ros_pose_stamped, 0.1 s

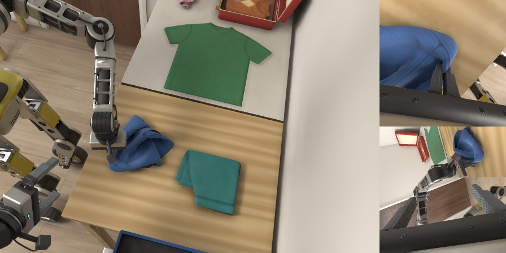R 402 -254 1106, 16 89 -42, -7 -41 -91, 110. L 434 -39 833, 0 0 -100, -96 -29 0, 4. Base. Camera 729 -440 1836, -5 50 -86, 97 23 8
right_pose: {position: {x: 0.4022, y: -0.2541, z: 1.1059}, orientation: {x: -0.839, y: 0.072, z: -0.048, w: 0.537}}
right_gripper: {position: 0.1100}
left_pose: {position: {x: 0.4336, y: -0.0393, z: 0.8329}, orientation: {x: 0.802, y: -0.597, z: 0.002, w: 0.001}}
left_gripper: {position: 0.0044}
base: {forward: 0.0000, left: 0.0000, turn_left: 0.000}

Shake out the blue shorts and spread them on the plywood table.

right_pose: {position: {x: 0.4021, y: -0.2537, z: 1.1059}, orientation: {x: -0.839, y: 0.072, z: -0.048, w: 0.537}}
left_pose: {position: {x: 0.4333, y: -0.0349, z: 0.8629}, orientation: {x: 0.792, y: -0.611, z: 0.002, w: 0.001}}
left_gripper: {position: 0.0000}
base: {forward: 0.0002, left: 0.0000, turn_left: 0.000}
